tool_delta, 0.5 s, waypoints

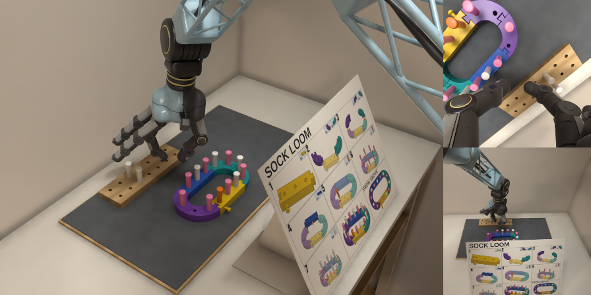R -93 717 956, -12 99 -1, -98 -12 -15, 20, tips 0 -23 176, 30 121 160, 0 21 178, -30 120 161. Base. Camera 823, 1 59 81, 100 -2 0

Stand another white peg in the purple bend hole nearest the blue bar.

R492575520499503483501t500499500i500503498m500500500r500504497 B500500500
